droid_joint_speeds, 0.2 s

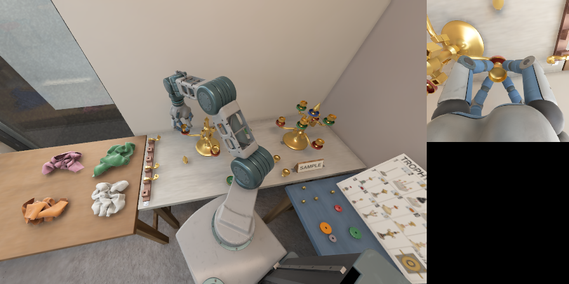R joints 55 -64 37 76 2 68 -6, 612 -70 940, -1 -2 -100, 97 23 -2, 32, tips 0 -26 157, 26 0 158, 0 26 157, -26 0 157. Torso joints 582. Base. Head -33 51. Camera 4 122 1549, 53 -34 -77, -54 -84 0

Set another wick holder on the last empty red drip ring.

[0.02, -0.01, 0.02, 0.03, -0.01, -0.05, 0.00, 0.89, 0.000, 0.000, 0.000, 0.000, 0.000, 0.000, 0.000, 0.000, 0.000, 0.000, 0.000, 0.000, 0.000, 0.000, 0.000, 0.00, 0.00, 0.00]
